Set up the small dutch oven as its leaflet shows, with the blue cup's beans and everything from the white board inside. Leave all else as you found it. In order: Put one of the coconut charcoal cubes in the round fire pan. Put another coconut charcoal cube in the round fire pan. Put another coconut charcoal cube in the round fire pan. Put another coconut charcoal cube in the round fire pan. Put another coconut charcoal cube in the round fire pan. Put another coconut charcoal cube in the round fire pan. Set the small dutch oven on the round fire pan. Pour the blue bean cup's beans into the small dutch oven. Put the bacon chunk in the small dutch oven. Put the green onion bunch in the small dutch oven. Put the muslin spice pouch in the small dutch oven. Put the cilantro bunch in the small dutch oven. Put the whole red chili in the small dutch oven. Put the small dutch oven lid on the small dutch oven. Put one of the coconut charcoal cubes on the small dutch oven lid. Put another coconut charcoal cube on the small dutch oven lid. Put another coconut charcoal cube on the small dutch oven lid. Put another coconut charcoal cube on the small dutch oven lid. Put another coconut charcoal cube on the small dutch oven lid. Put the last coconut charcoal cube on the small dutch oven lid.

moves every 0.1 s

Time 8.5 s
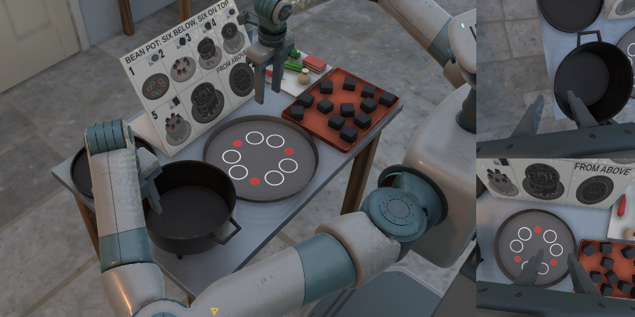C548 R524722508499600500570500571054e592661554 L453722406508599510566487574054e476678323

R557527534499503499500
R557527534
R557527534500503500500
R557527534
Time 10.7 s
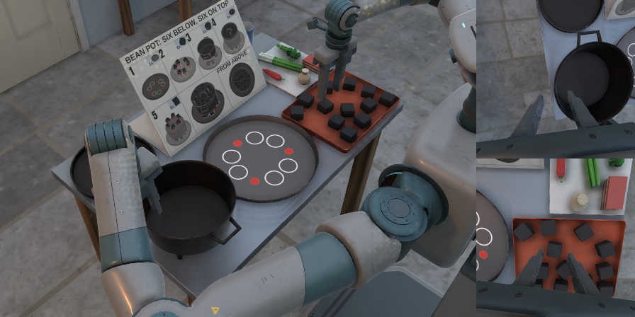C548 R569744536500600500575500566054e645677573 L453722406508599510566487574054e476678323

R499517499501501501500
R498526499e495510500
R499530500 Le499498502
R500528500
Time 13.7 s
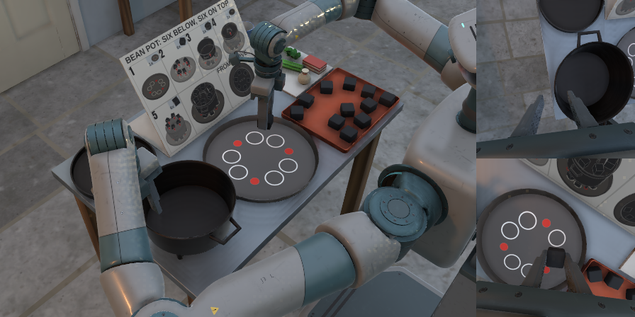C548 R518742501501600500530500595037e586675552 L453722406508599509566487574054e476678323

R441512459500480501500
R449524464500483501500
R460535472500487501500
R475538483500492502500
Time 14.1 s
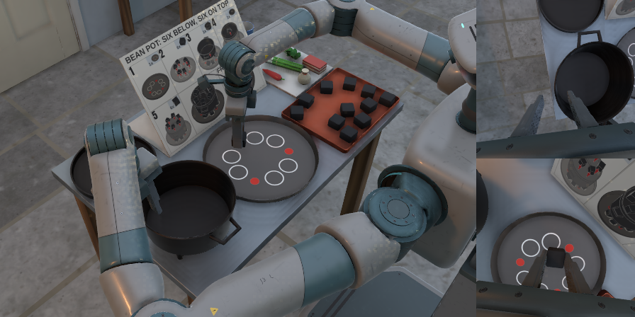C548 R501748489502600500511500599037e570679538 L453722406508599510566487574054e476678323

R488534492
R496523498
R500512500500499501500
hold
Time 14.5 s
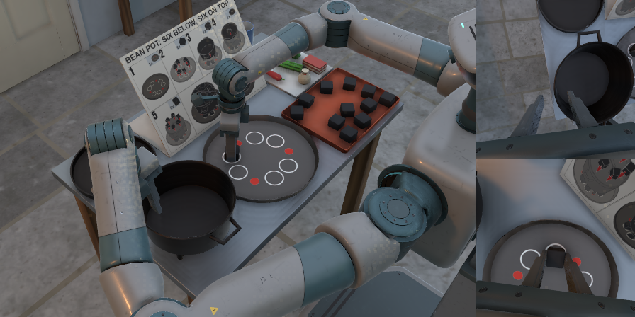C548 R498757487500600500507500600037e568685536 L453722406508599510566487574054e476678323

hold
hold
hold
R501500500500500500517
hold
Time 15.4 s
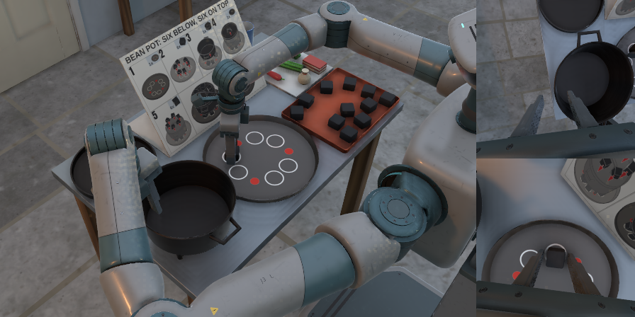C548 R498757487500600500507500600054e567685536 L453722406508599510566487574054e476678323

R506472504500505500500e503481503
R516463512500513500500
R527464522500523500500
R536472530500531500500
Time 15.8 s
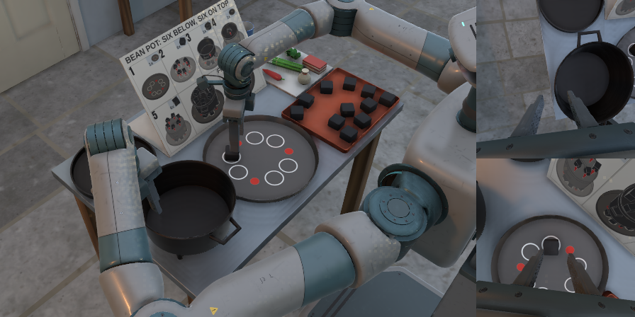C548 R503746491500600500522500598054e571678539 L453722406508599510566487574054e476677323

R541482534500537500500
R544490536499539500500
R545495536499540499500
R546498537499540499500
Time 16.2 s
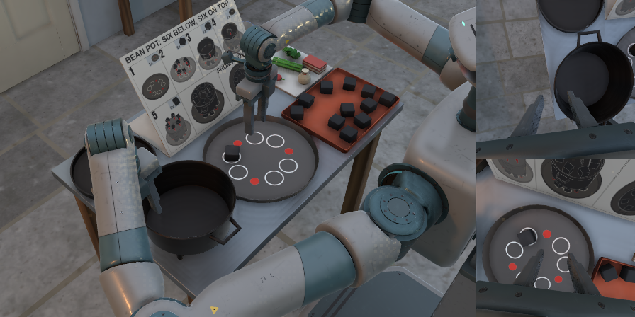C548 R514743501499600500555500583054e584675551 L453722406508599510566487574054e476677323

R546500537500541499500
R546501537500541499500
R546501537500541500500e549497526
R546501537500540500500
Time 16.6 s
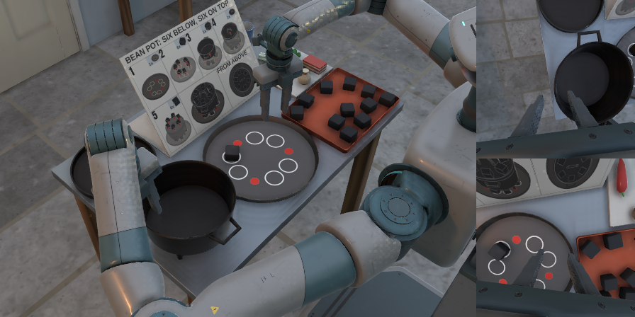C548 R530744514500600500589501546054e599675560 L453722406508599510566487574054e476677323

R545501537500539500500
R543501535500538499500
R538501531500534499500
R531501525500527499500
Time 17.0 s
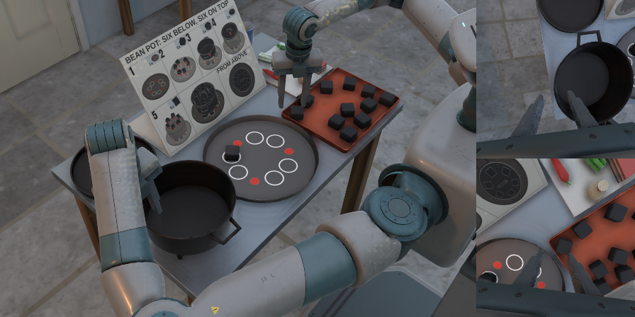C548 R542744525500600500600500508054e615674567 L453722406508599510566487574054e476678323

R522501517500519500500
R513500510
hold
hold
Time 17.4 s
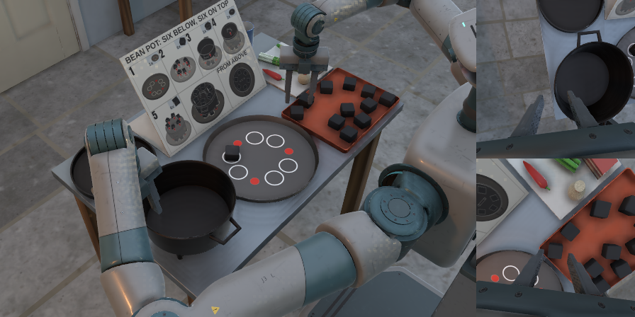C548 R546744528499600500600501495054e621675569 L453722406508599510566487574054e476678323

hold
hold
R501507499500499499500
R501514499500498499500
R501522499
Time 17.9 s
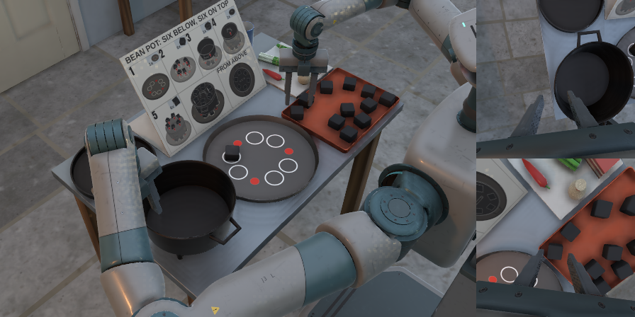C548 R546747528501600500600499496054e621676569 L453722406508599510566487574054e476678323

R501524499500498500500
R501522500
R501518500
R501512500
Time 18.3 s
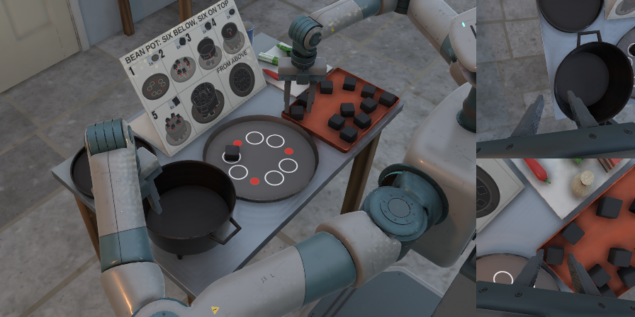C548 R546754528501600500600499498054e620680569 L453722406508599510566487574054e476678323

hold
hold
hold
hold
R501499500500500500460
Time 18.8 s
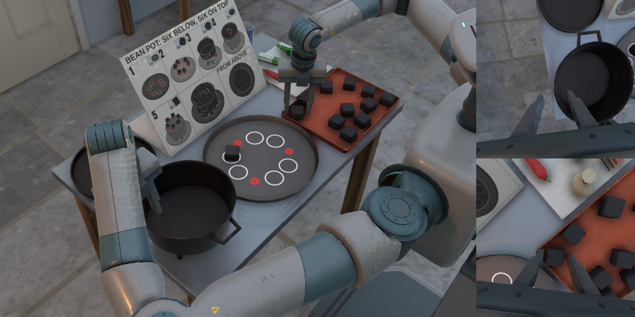C548 R546755528500600500600500498054e620681569 L453722406508599510566487574054e476678323

R501499500500500500460
R501499500500500500460
R502499500500500500490
R502497500500500500490e500496500
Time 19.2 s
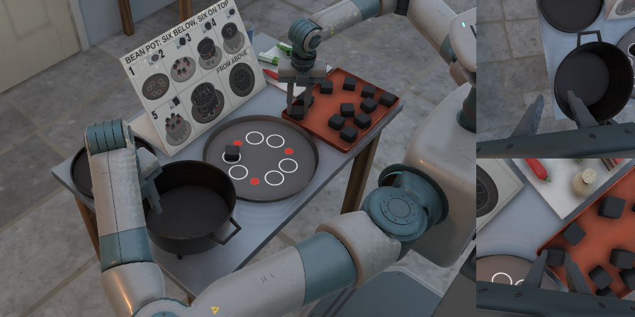C548 R546755528501600500600499498037e620681569 L453722406508599510566487574054e476678323

R501488500500500500490e498491499
R499476498e498485499
R491465488500496500500e486481495
R482460476500491500500e473476490
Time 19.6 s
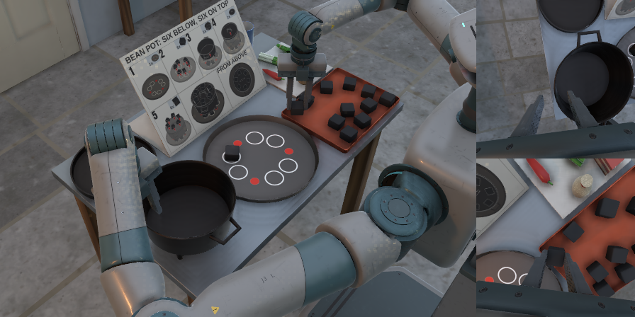C548 R545748526501600500600499499037e619677569 L453722406508599510566487574054e476678323

R471465462500486500500
R463474452500482500500
R458484446500480500500
R456491443500479501500
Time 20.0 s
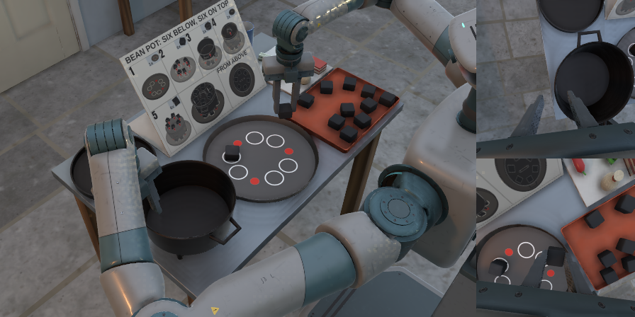C548 R533740512501600500598499518037e604671562 L453722406508599510566487574054e476678323

R456496442499478501500
R456499442499478501500
R456500442499478501500
R455502442500478501500e442503455
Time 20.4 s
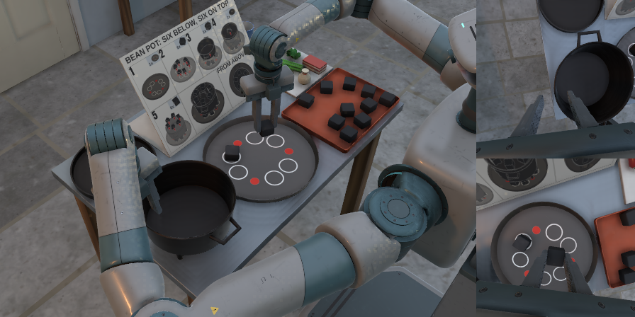C548 R519740494501600500591499541037e585672551 L453722406508599509566487574054e476678323

R456506442500478501500e445505453
R457512444500479501500e449509452
R464524452500483501500e458517458
R472534463500486501500e468522466
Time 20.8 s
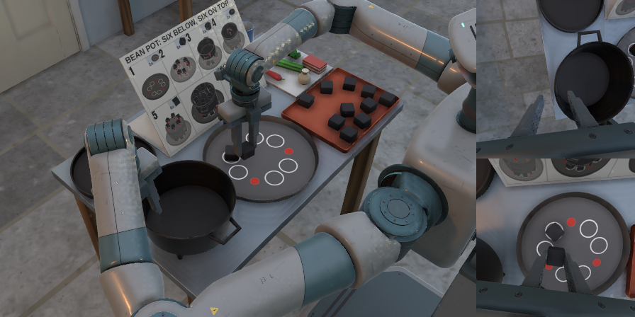C548 R506745477501600500580499560037e568674536 L453722406508599510566487574054e476677323

R483537477
R492533489
R498522496
hold
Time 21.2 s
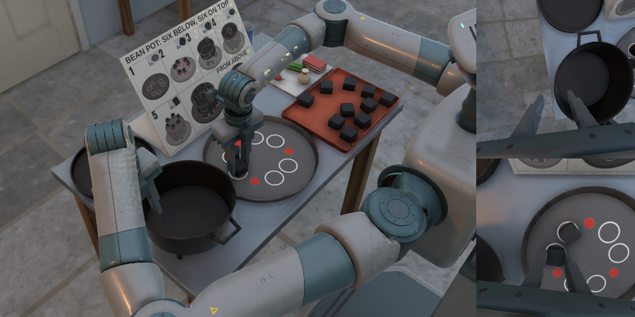C548 R502755473501600500577499564037e564680531 L453722406508599510566487574054e476678323

hold
hold
hold
R501499500500500500517
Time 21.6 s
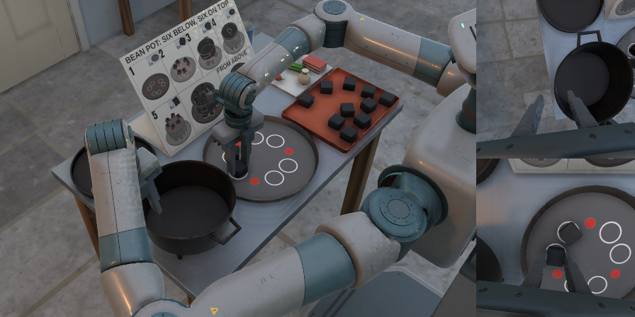C548 R502755472500600500577499564038e563681531 L453722406508599510566487574054e476678323

hold
hold
R502499500
R502497500
R502489500
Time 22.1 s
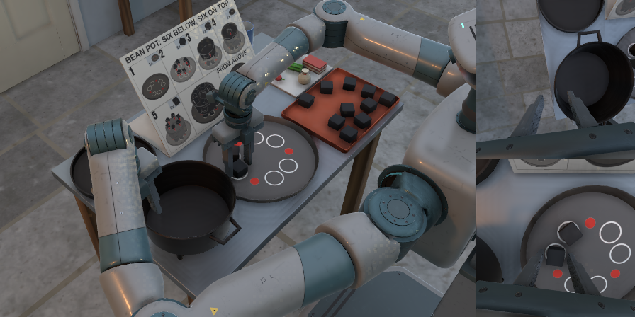C548 R502755472501600500577499564054e563681531 L453722406508599510566487574054e476678323

R503478502
R509467511500499501500
R517462522500498501500
R527467536499497501500
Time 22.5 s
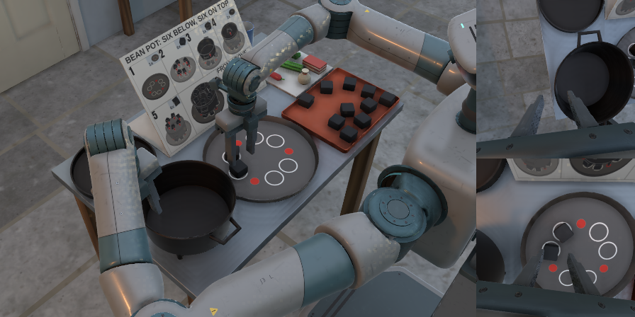C548 R505746476500600500576500565054e566676534 L453722406508599510566487574054e476678323

R536477545499496500500
R541488552500496500500
R543495554500496499500
R544499555500496499500
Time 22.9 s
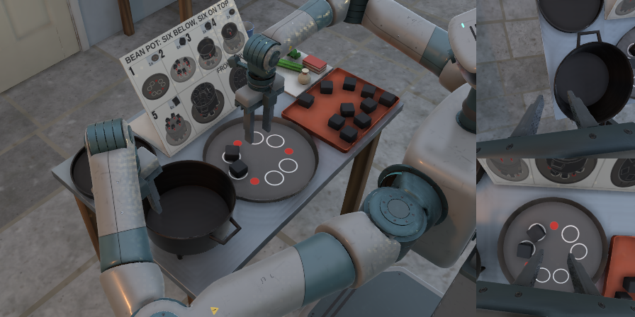C548 R515742490499600500573501568054e579673547 L453722406508599510566487574054e476678323

R544501555500496499500
R545502556500496499500
R545502556500496500500e556503532
R544503556500496500500e559502530
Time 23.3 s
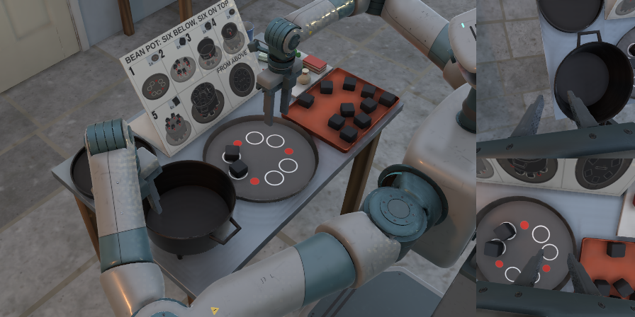C548 R530742510499600499570501571054e597675559 L453722406508599510566487574054e476678323

R544502556500495500500
R544502555
R544502555500496499500
R543503553500496499500
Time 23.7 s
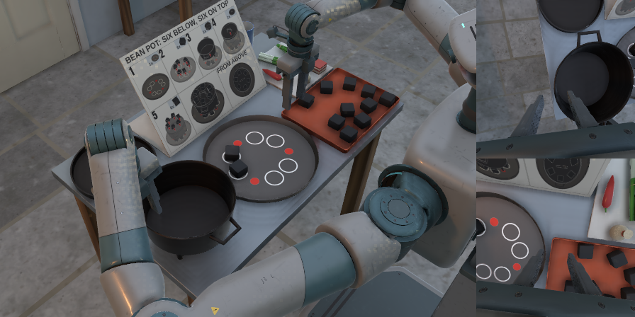C548 R544743527499600499567501575054e617676568 L453722406508599510566487574054e476678323

R540503550501496500500
R533502542501497500500
R526501532501497500500
R516500519
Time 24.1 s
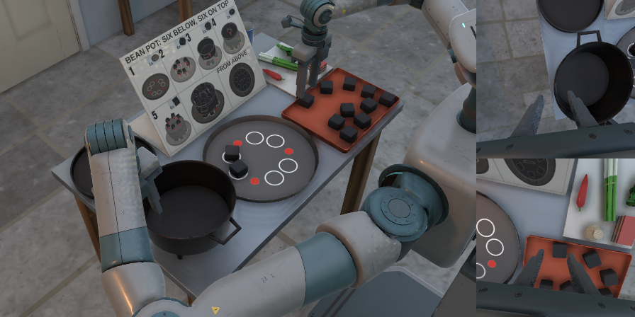C548 R553744540499600500564501577054e632678571 L453722406508599510566487574054e476678323

R509500510
hold
hold
hold
hold
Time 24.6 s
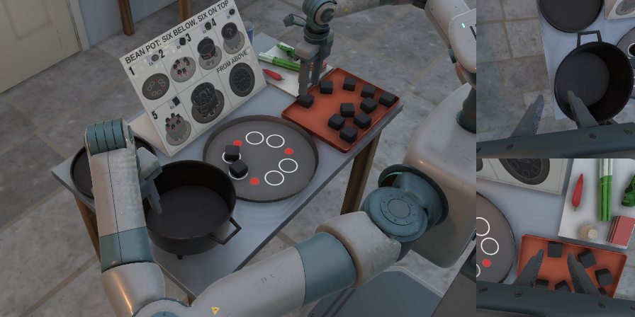C548 R555744542500600500563500577054e635678572 L453722406508599510566487574054e476678323

R500504500500497500500e498500500
R499509500500494500500e497503500
R499518500500492500500e496508500
R499525500500492500500e496514500
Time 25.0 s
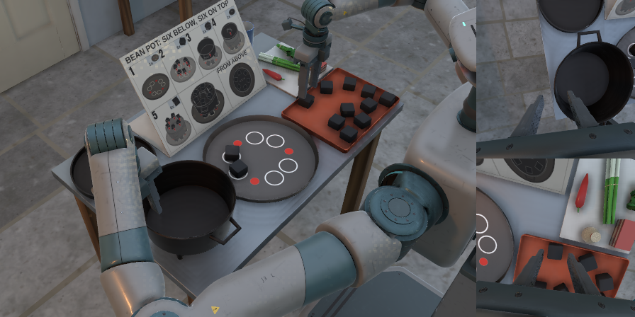C548 R554747542500600500560500580054e634679572 L453722406508599510566487574054e476677323

R500526500e497514500
R500522500500497500500
R501514500
hold
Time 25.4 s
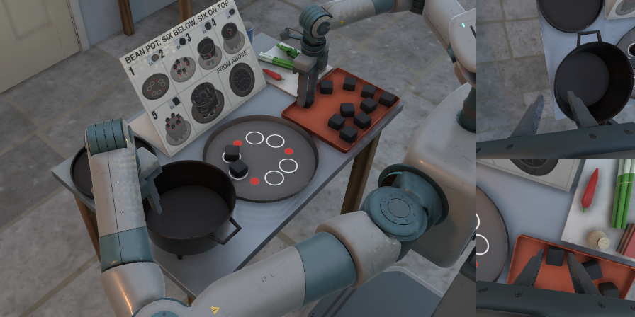C548 R554754542500600500556500583054e634682572 L453722406508599510566487574054e476678323

hold
hold
hold
R501499500500500500460
R501499500500500500460
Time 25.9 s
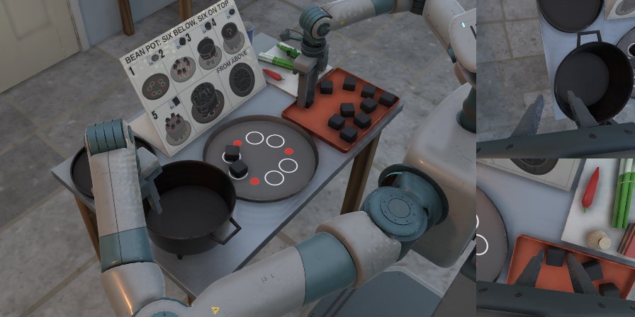C548 R554755542500600500555500583051e634683572 L453722406508599510566487574054e476678323

R501499500500500500463
hold
R501497500
R501488500
R500477498
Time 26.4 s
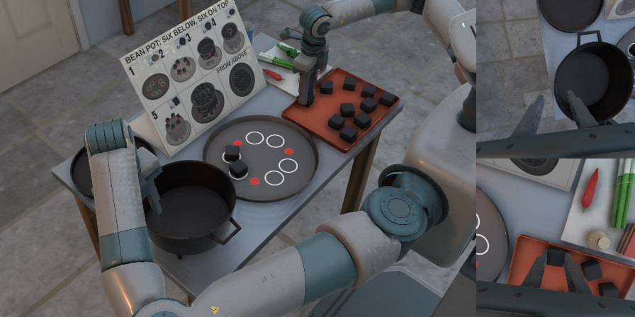C548 R554754542500600500555500583037e633682572 L453722406508599510566487574054e476678323

R496466487500503500500
R491461473500506500500
R485465456500509500500
R480474445500511500500e455482489
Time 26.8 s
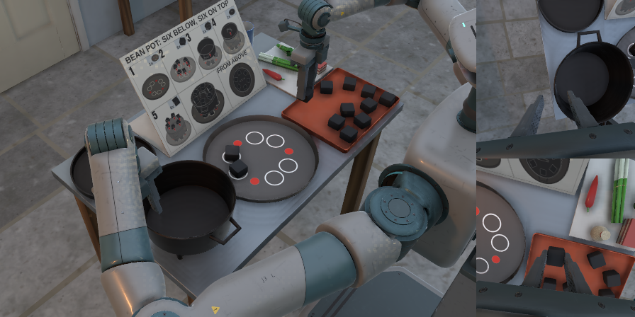C548 R551742533500600500561500579037e629677571 L453722406508599510566487574054e476678323

R478484437500512500500e448486486
R477491434500513500500e445487483
R477496432499513500500
R476498432499514501500
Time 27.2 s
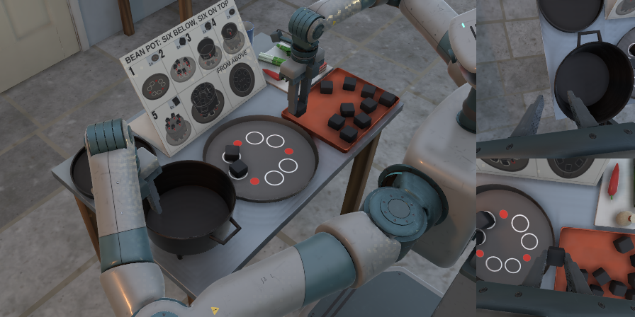C548 R543740513500600500571499570037e612672566 L453722406508599510566487574054e476678323

R476499432499514501500
R476499432500514501500
R476500432500513500500
R476502432500513500500e441496462
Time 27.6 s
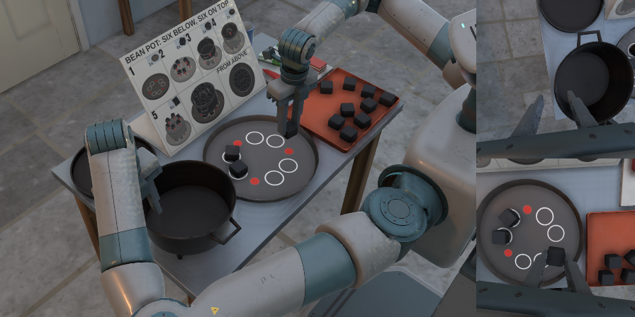C548 R535740492500600501581499558037e593671557 L453722406508599510566487574054e476678323

R477507433499513500500e444499460
R478514436499513501500
R482525446499511501500
R486535458500509501500
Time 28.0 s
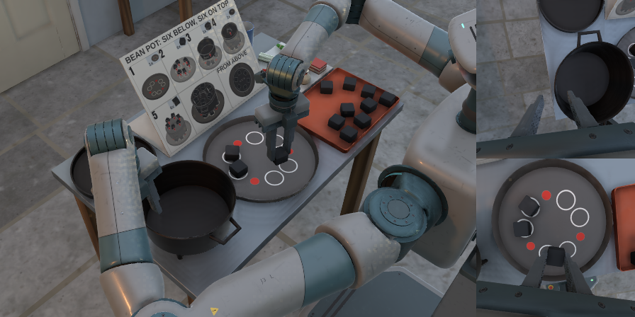C548 R528745472500600500588499547037e576671544 L453722406508599510566487574054e476678323

R492536474
R496531487
R499520495
R501511499
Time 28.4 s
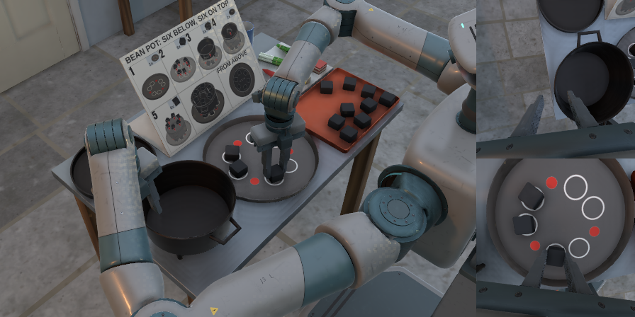C548 R526754468500600500590500544037e571678539 L453722406508599510566487574054e476678323

hold
hold
R501500500
hold
R501500500500500500517
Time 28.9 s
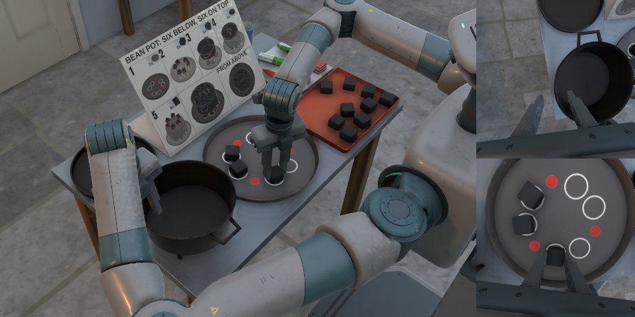C548 R526755468500600500590500544037e571679539 L453722406508599510566487574054e476678323

hold
hold
hold
R502497500
R502488500
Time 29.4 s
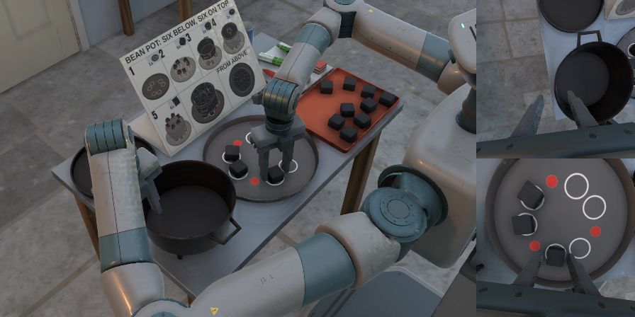C548 R526755467500600500590500544054e571679539 L453722406508599510566487574054e476678323

R502477503500501500500
R503467514500506500500
R506463528500513500500
R510468546500520500500
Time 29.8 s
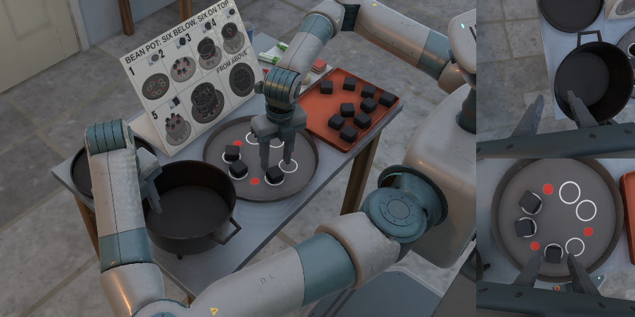C548 R527747471500600501592500539054e573674541 L453722406508599510566487574054e476678323

R513478558499526500500
R514488566499529500500
R515496568500531500500e549497535
R515500569500531500500e548499531
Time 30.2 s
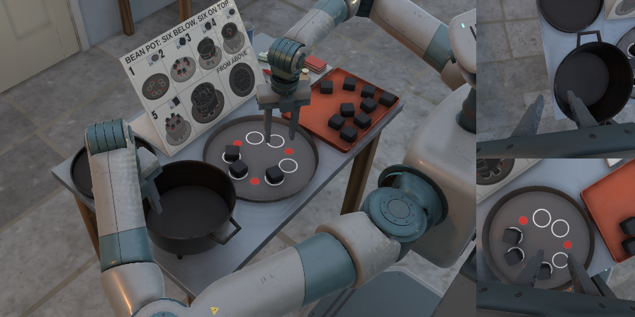C548 R530742487500600499599500515054e588671553 L453722406508599510566487574054e476678323

R515502570501531500500
R515503570500532500500
R515503571500532500500
R515503571500532500500
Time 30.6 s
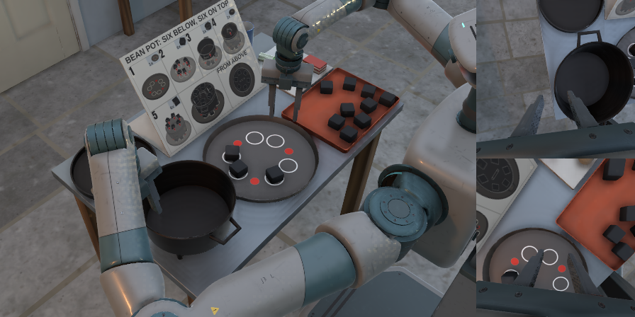C548 R534743512500600499597500476054e603671562 L453722406508599510566487574054e476678323

R515503570501531500500
R515503568501530500500
R514503563501529500500e533503511
R512502553501524500500e526502508
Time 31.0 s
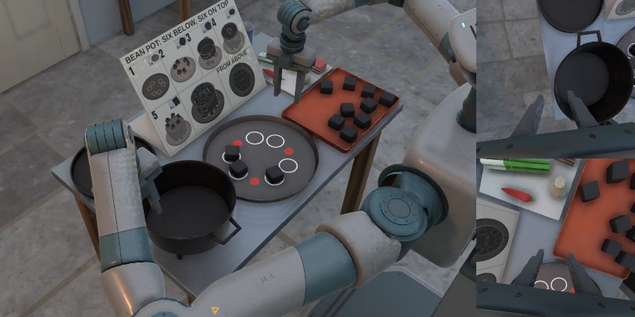C548 R538744533500600500584500446054e617673568 L453722406508599510566487574054e476678323

R509501541501518500500e518500505
R506500526500511500500
R504500513
hold
